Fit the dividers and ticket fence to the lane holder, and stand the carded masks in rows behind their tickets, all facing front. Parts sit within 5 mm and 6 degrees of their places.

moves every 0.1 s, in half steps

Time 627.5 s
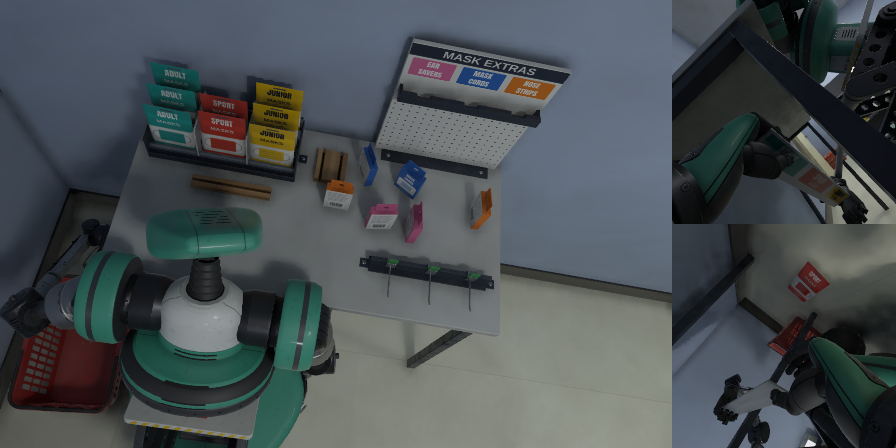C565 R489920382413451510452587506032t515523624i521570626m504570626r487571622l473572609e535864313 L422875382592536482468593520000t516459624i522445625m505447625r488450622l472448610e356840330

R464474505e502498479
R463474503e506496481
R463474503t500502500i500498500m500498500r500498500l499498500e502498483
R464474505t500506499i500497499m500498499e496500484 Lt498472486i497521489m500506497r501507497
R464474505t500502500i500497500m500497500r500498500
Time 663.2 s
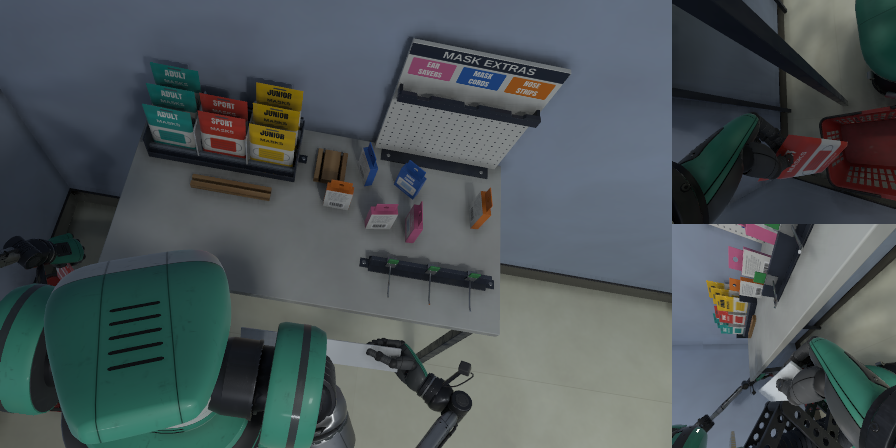C565 R558799308403477511497554584000t513541623i516556624m504554624r488551621l473554609e547769228 L364859370462592504420469448000t516459624i521446626m505448625r488450621l472450609e339743309

R490422525505494513500t503526486i504485494 L515414573495468498500
R490422525505494513500 L514412571494468501500
R489422526505494513500i502483493 L513412570494468501500
R487422527505496513500i499482491 L513412570495466498500
R484426531499496512500 L510410567497466499500
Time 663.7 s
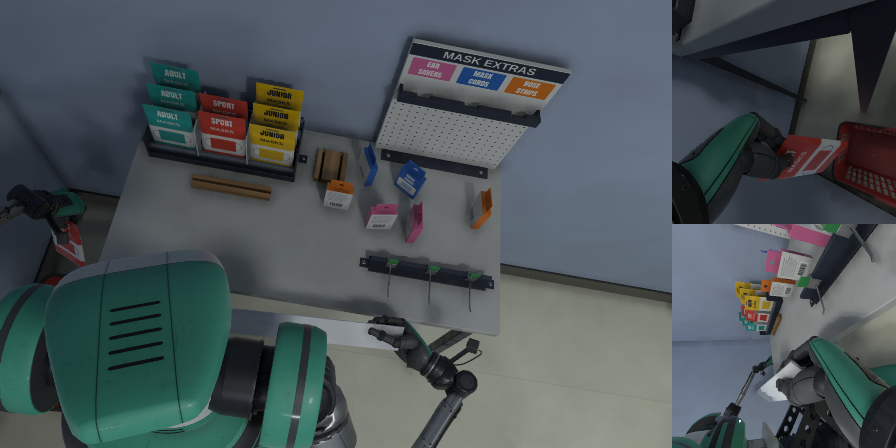C565 R555777315406466505487550586000t513541623i518555624m504554624r488552621l473554609e549768228 L368835389464593487439467428000t516459624i521446626m505448625r488450621l472450609e339740313

R483430536493496513500i501483492e519486502 L508406563498466501500
R478442541485496510500t504527487i503485494 L508404559499464503500
R474456545477498507500i501483493 L506402555501464502500
R475474542473500505500i497482491e516492505 L505402549502464504500
R476486537472500503500e509504509 L503400546503462505500
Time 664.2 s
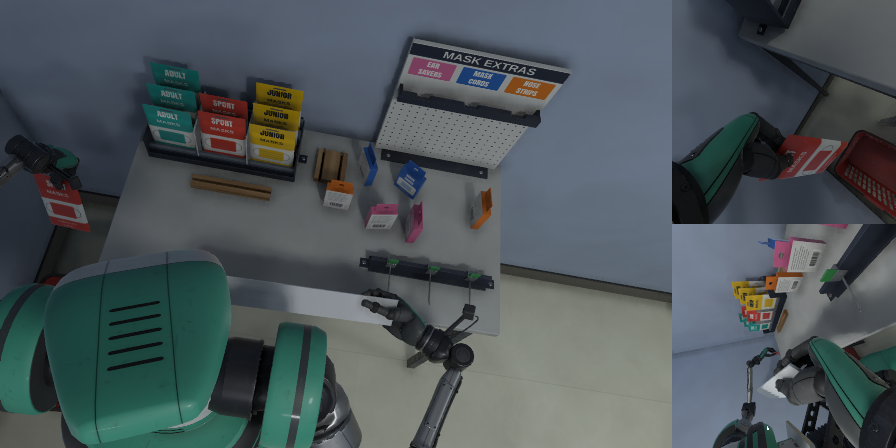C565 R548766326408462509481564574000t514540623i526553624m504555624r488554622l473554609e554764229 L369809403468592476467466412000t516459624i521446626m505448625r488450621l472450609e341739319

R478494536471500501500e516498510 L502398544505462504500
R478496536473500500500t504529485i493482491r501494497 L501398542505462504500
R479496533473502500500 L501398542505464504500
R479496533470502499500t507529485i494483491 L505400540505464504500
R478494536470500499500i500487494r500495498 L514398536505468506500
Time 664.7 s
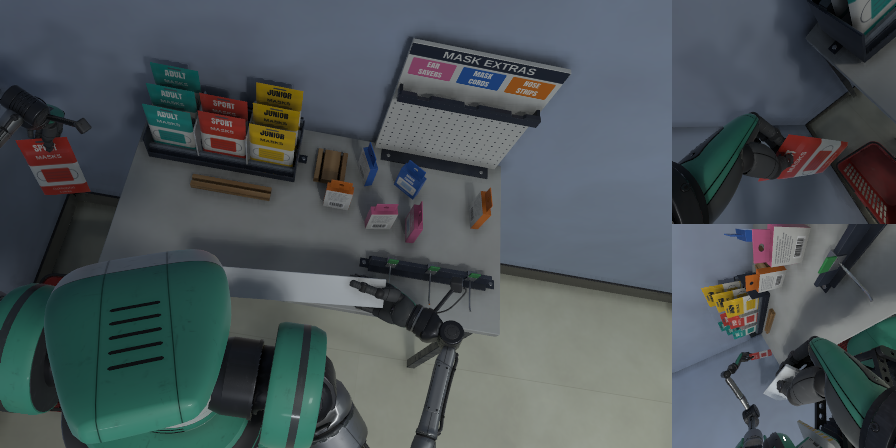C565 R542765336408466519482582555000t512540623i521553624m504554624r488554621l473554609e561760231 L371782415474592470501470405000t516459624i521446626m505448625r488450621l472450609e346738329

R478496536471500501500 L525398530507472505500
R478496536471500501500t508529485i498485493 L542402521509482504500e529476543
R477494534470500499500 L560408512509492504500
R477494534472500499500 L574418500509500504500
R480494535473502500500t509529485i501487494 L583428491511508503500
